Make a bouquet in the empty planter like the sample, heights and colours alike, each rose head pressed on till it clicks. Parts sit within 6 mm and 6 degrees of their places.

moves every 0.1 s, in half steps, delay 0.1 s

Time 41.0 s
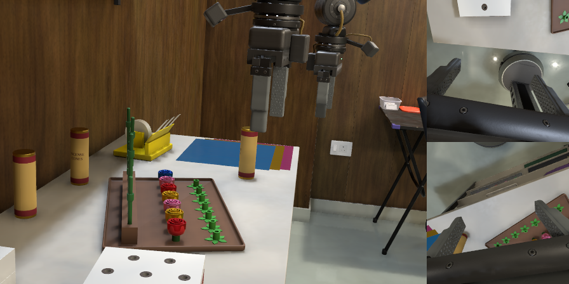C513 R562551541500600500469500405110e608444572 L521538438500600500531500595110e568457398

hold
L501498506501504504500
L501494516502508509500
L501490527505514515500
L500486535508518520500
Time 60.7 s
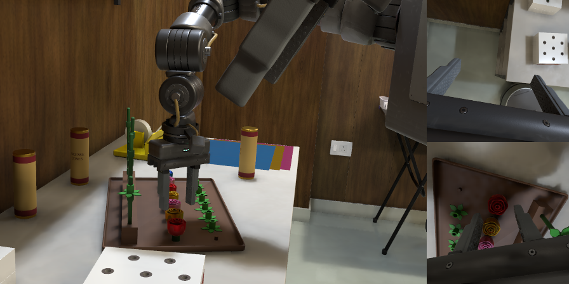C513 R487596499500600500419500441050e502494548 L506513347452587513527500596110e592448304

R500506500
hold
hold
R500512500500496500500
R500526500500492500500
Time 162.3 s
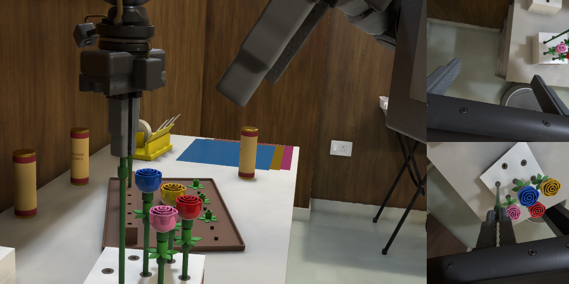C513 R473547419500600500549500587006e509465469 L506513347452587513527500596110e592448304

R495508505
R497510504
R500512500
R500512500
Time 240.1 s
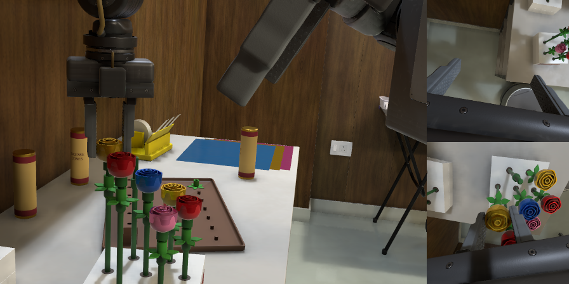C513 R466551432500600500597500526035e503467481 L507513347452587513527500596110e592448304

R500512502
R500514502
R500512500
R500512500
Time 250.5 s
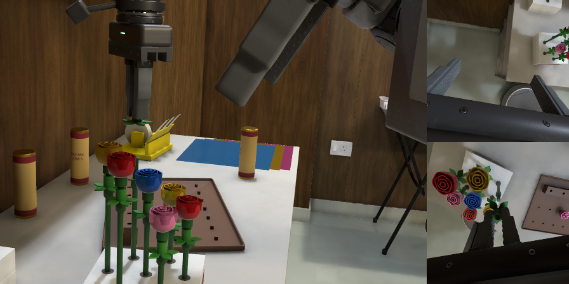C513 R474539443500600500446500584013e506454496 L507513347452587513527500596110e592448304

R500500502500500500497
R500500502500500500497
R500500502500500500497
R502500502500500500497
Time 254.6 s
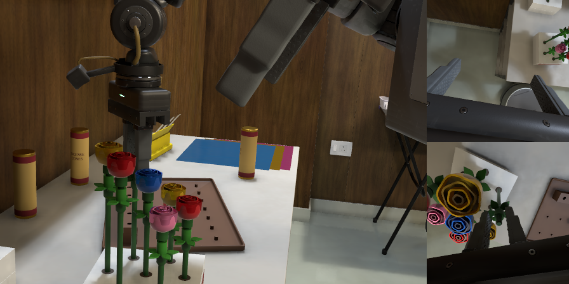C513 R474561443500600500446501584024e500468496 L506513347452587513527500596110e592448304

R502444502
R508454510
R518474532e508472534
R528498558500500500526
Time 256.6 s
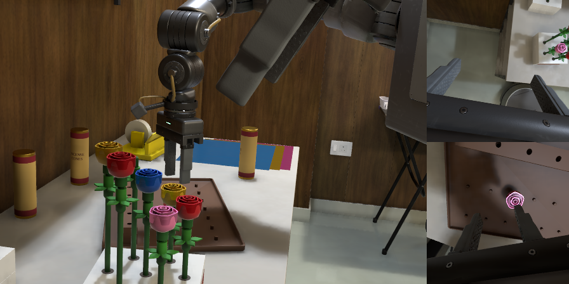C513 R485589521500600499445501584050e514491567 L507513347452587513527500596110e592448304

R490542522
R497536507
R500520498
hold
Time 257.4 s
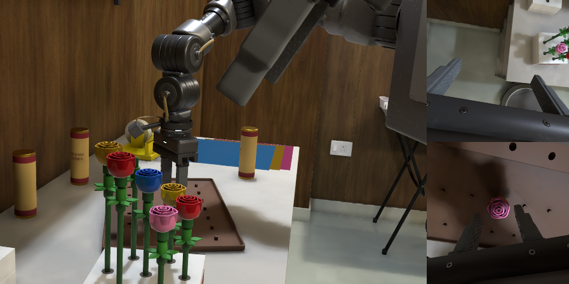C513 R483598525500600500444500583050e514496567 L507513347452587513527500596110e592448304

R500534500500490500500e498534500
R500536500500494500500
R500530502
R500522500500498500500
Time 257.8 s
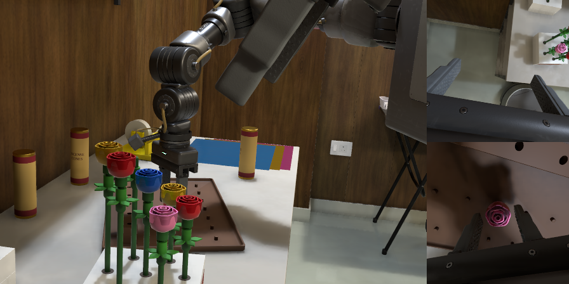C513 R483605525500600500440500580050e513502566 L506513347452587513527500596110e592448304

R500510498
hold
R500500500
R500500502500500500460
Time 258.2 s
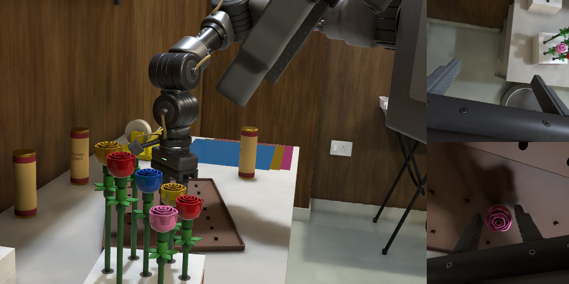C513 R483606525500600500440500580050e513502566 L506513347452587513527500596110e592448304

R500500502500500500460
R500500500500500500460
R500498500500500500464
R500496498
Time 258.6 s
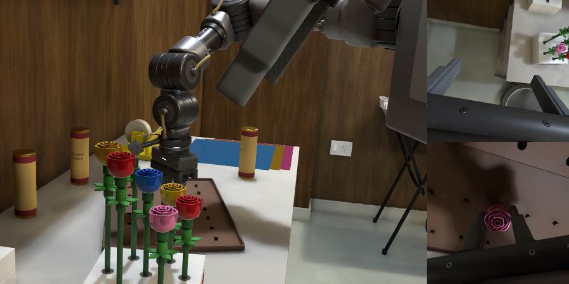C513 R483606525500600500440500580035e513502566 L506513347452587513527500596110e592448304

R500480498
R499462494
R499444475
R496434455500498500500
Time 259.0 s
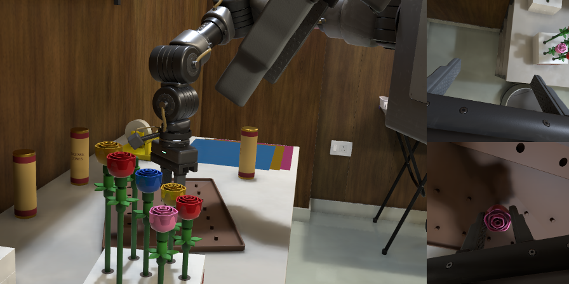C513 R483600524500600500440500580035e513499566 L506513347452587513527500596110e592448304

R494426434
R492422421500498500500
R493424415500496498500
R491424415e469452437
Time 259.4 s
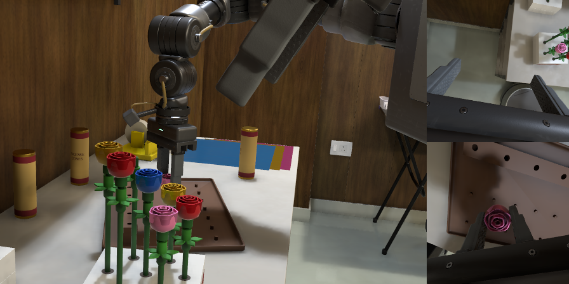C513 R482584509500600500438500579035e508491558 L506513347452587513526500596110e592448304

R491426415500496500500e472438430
R491428415e477430425
R494428411500498500500e480438421
R492430411500498500500e484444420
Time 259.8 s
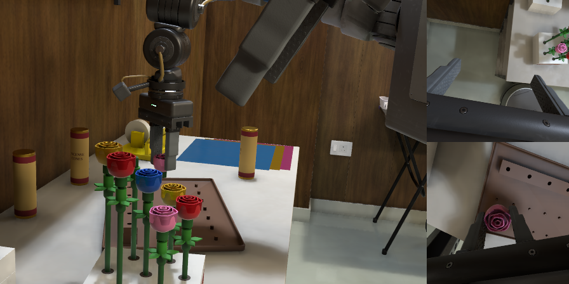C513 R480570492500600500437500577035e502478543 L506513347452587513526500596110e592448304

R492430411500496500500e491436417
R490432411e497436416
R493432409
R493434409500498500500
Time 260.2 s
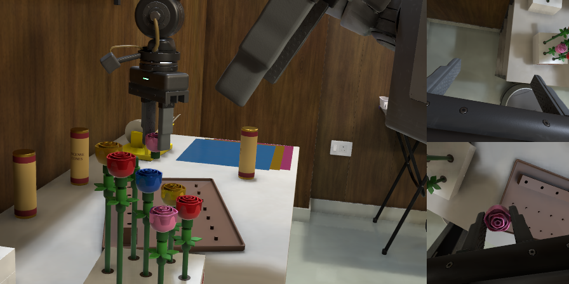C513 R478556473500600500435500576035e501466526 L506513347452587513526500596110e592448304

R493434409500496500500e513444411
R491438409500496500500e517446408
R491440409e519458410
R492450413498498500500e516474415
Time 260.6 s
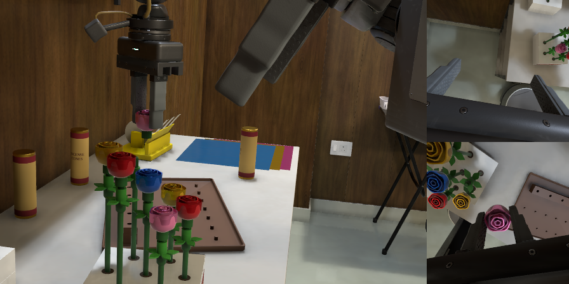C513 R476543455500600500434500575035e503457508 L507513347452587513526500596110e592448304

R493466429e513484429
R495486448500498500500e508496449
R497510473
R498524491
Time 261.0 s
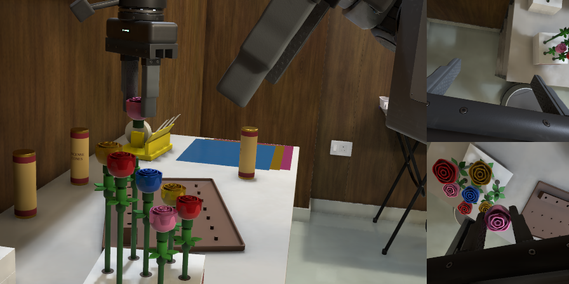C513 R475539443500600500433500574035e505455496 L507513347452587513526500596110e592448304

R500520502
hold
hold
hold
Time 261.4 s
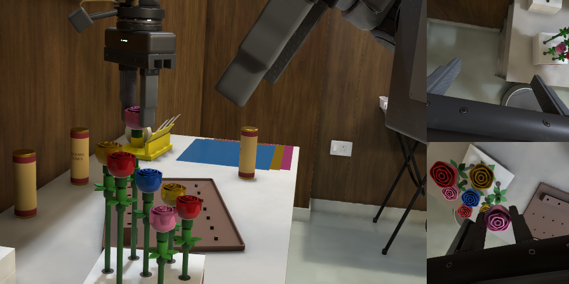C513 R474542443500600500433500574035e504457496 L506513347452587513527500596110e592448304

hold
R500502500
R498506500
R498510500
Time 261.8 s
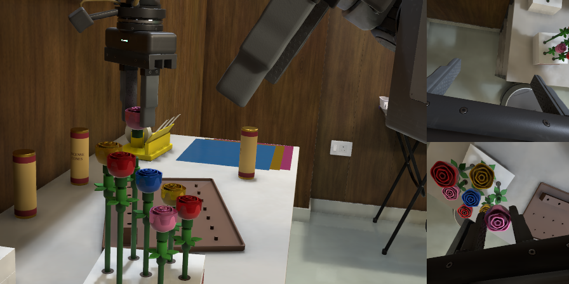C513 R474542443500600500433500574035e504457496 L506513347452587513527500596110e592448304

R500512502
R500510502
R500510502
R500510500
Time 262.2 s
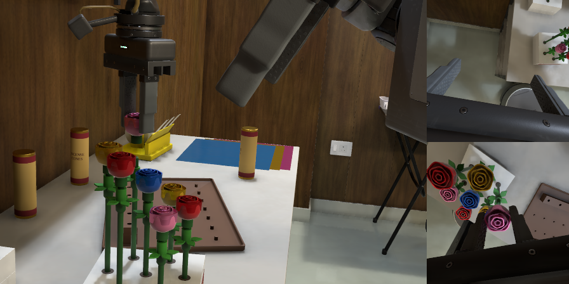C513 R474544443500600500433500574035e503458496 L506513347452587513527500596110e592448304

R500512500
R500510500
R500510500
R500510500
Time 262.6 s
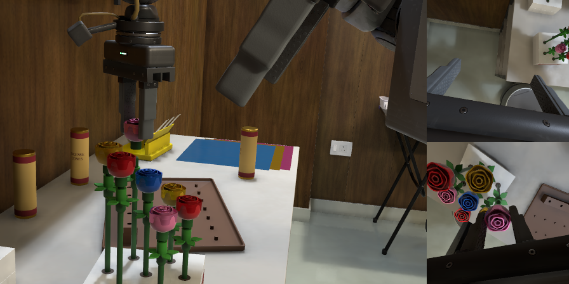C513 R474546443500600500433500574035e503460496 L506513347452587513527500596110e592448304

R500512502
R500512502
R500510500
R500510500
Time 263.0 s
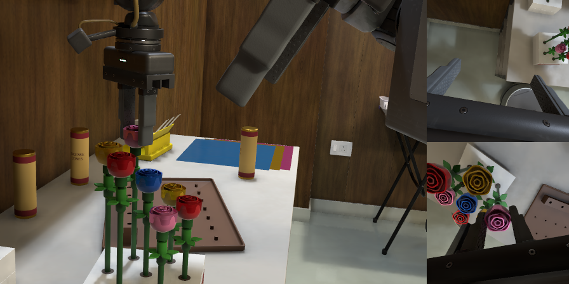C513 R474549443500600500433500574035e502461496 L506513347452587513527500596110e592448304

R502510500
R502510500
R500508500
R500510500
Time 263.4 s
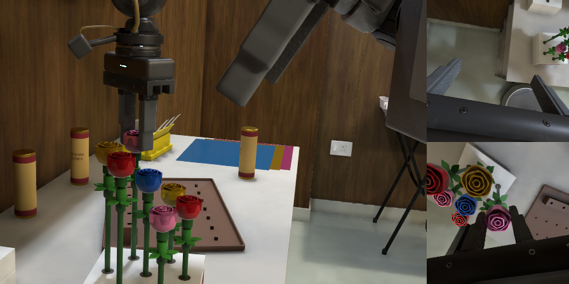C513 R474551443500600500433500574035e501463496 L507513347452587513527500596110e592448304

R500510500
R500512500
R500512500
R500514502
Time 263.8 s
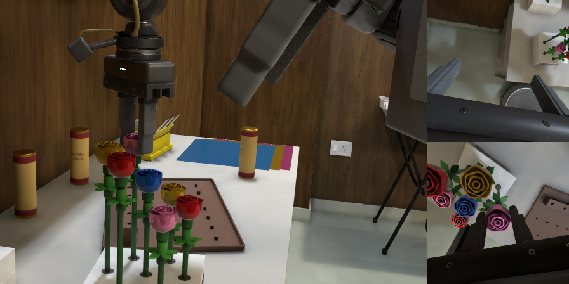C513 R474552443500600500433500574035e501464496 L507513347452587513527500596110e592448304

R500512502
R500512502
hold
hold
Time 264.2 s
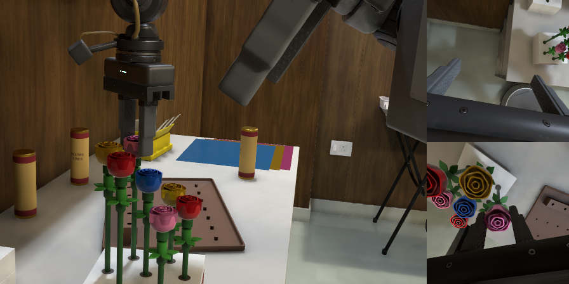C513 R474552443500600500433500574035e501464496 L507512347452587513527500596110e592448304

hold
R498506502
R497502504
hold
R500502502500500500511
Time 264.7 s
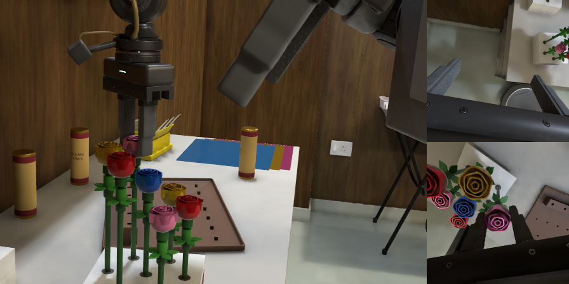C513 R474552443500600500433500574035e501464496 L507513347452587513527500596110e592448304

hold
hold
R500498500
hold
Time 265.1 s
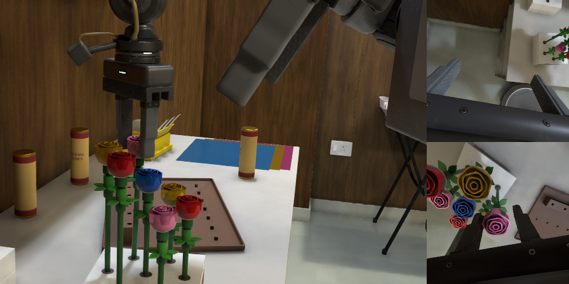C513 R474553444500600500433500574046e501464496 L506513347452587513527500596110e592448304

hold
hold
hold
R507500505
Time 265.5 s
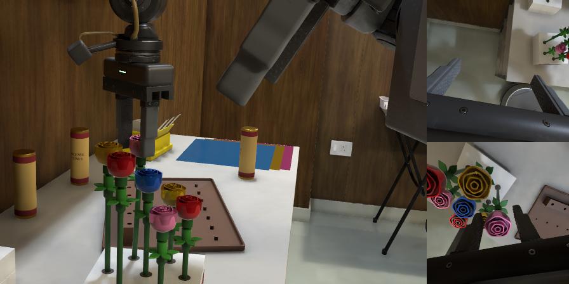C513 R474552443500600500433500574046e501464496 L506513347452587513527500596110e592448304

R510500510500500500486
R508500510
hold
hold
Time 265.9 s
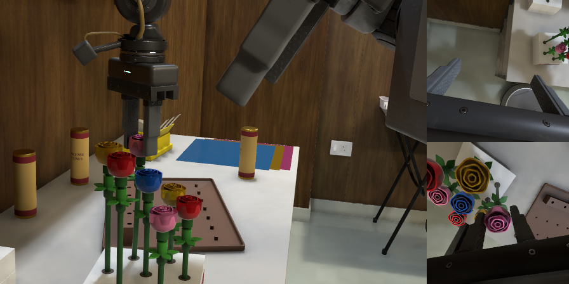C513 R476552445500600500433500574036e501464498 L507513347452587513527500596110e592448304

R500500498
R499500496
R495500495500500500495
R493500495
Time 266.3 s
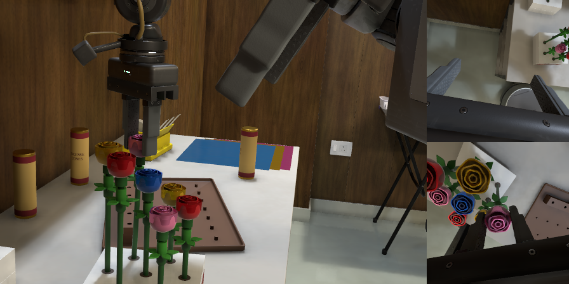C513 R475552444500600500433500574036e501464497 L506513347452587513527500596110e592448304

R493500495
hold
R498500498500500500510
R500500500
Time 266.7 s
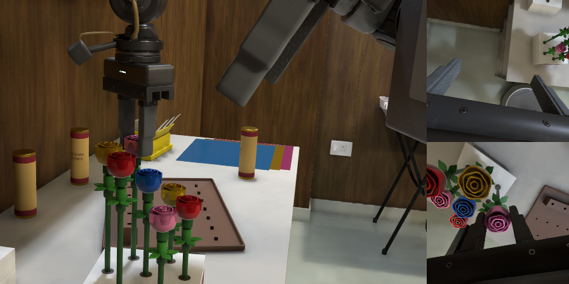C513 R474552443500600500433500574036e501464496 L506513347452587513527500596110e592448304

hold
hold
hold
hold
R500478500
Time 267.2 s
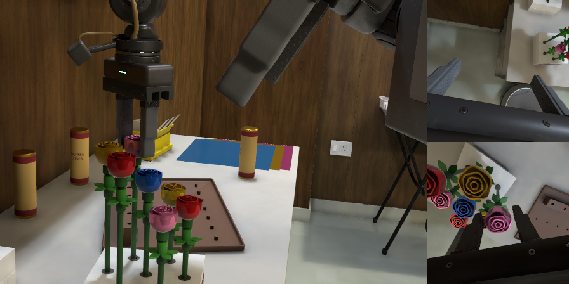C513 R474552443500600500433500574046e501464496 L506513347452587513527500596110e592448304

R500456500
R502440500
R507444503
R524452513
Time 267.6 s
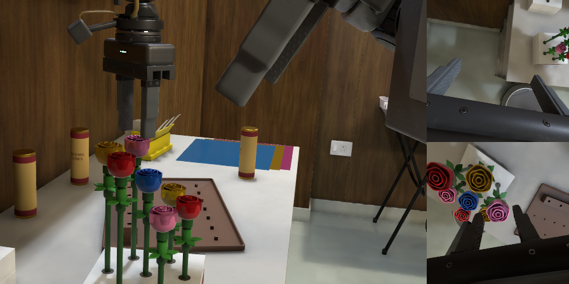C513 R474542444500600500433500574046e504458497 L507513347452587513527500596110e592448304

R545466523500500500524
R566480537
R585488546e510478567
R594498550e510482567
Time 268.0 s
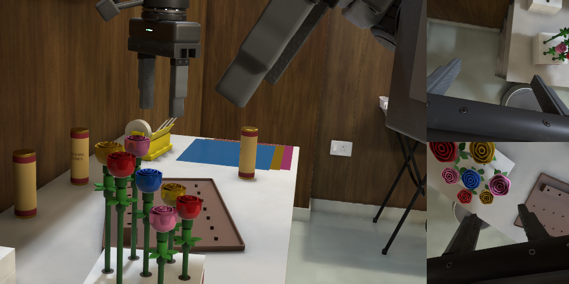C513 R487537450500600500433500574070e505453507 L506513347452587513527500596110e592448304

R596502551
R597504549
R595506548
R589506545
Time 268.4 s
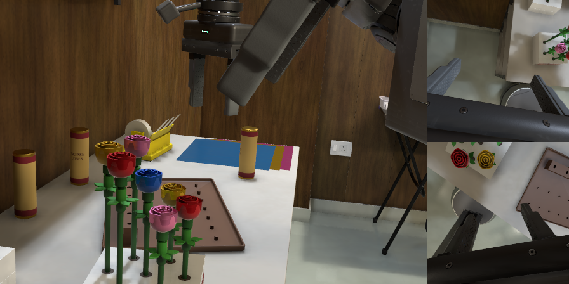C513 R506538459499600500433500574070e507451519 L507513347452587513527500596110e592448304

R578504541
R559502531e510488522
R541500520
R521500510
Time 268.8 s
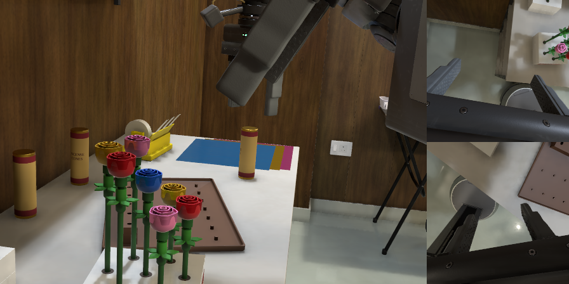C513 R519538466499600500433500574070e509449524 L507512347452587513527500596110e592448304

hold
hold
hold
R502500500
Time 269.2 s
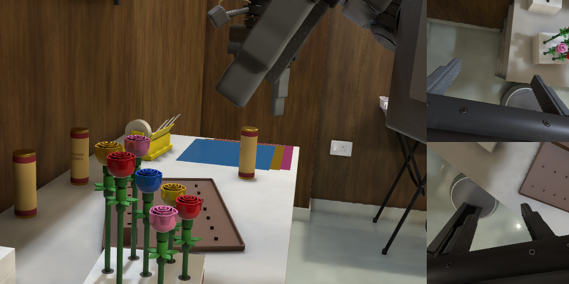C513 R519539466500600500433500574070e509449524 L506513347452587513527500596110e592448304

hold
hold
hold
hold
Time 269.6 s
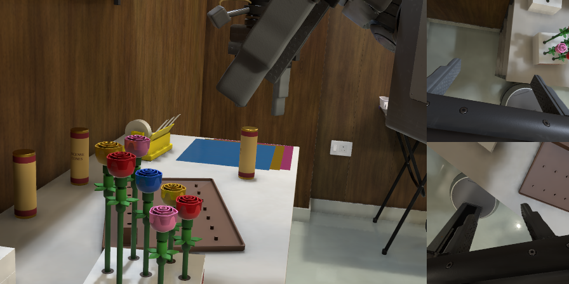C513 R520538466500600500433500574070e509449524 L507513347452587513527500596110e592448304

hold
hold
hold
hold
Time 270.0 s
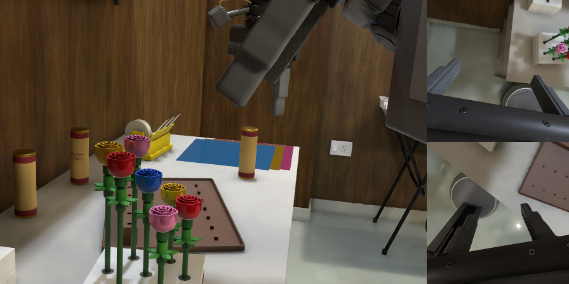C513 R520538466500600500433500574070e509449524 L507513347452587513527500596110e592448304

hold
hold
hold
hold
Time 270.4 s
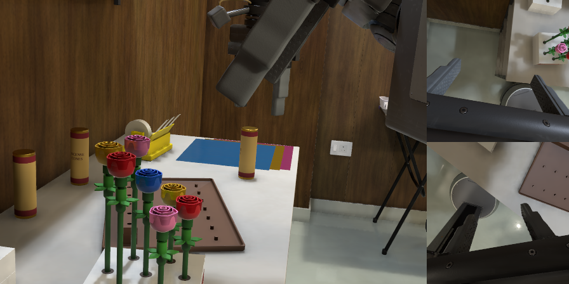C513 R520538466500600500433500574070e509449524 L507513347452587513527500596110e592448304

done
